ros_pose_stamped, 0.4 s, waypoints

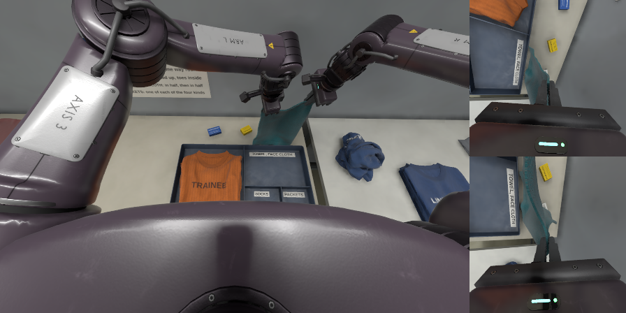R 600 -296 321, 33 7 -94, 93 15 34, 5. L 569 -126 311, 34 -6 -94, 93 17 33, 3. Base. Head 0 63. Camera 121 -3 783, 45 0 -89, 0 -100 0
right_pose: {position: {x: 0.6001, y: -0.2960, z: 0.3214}, orientation: {x: 0.637, y: 0.751, z: 0.138, w: 0.104}}
right_gripper: {position: 0.0048}
left_pose: {position: {x: 0.5690, y: -0.1258, z: 0.3113}, orientation: {x: 0.637, y: 0.751, z: 0.089, w: 0.153}}
left_gripper: {position: 0.0030}
base: {forward: 0.0000, left: 0.0000, turn_left: 0.000}
head: {pan: -0.001, tilt: 1.100}

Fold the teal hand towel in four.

right_pose: {position: {x: 0.5758, y: -0.2962, z: 0.3121}, orientation: {x: 0.654, y: 0.738, z: 0.135, w: 0.097}}
right_gripper: {position: 0.0042}
left_pose: {position: {x: 0.5503, y: -0.1257, z: 0.3038}, orientation: {x: 0.655, y: 0.737, z: 0.084, w: 0.145}}
left_gripper: {position: 0.0000}
base: {forward: 0.0000, left: -0.0001, turn_left: 0.000}
head: {pan: 0.001, tilt: 1.099}
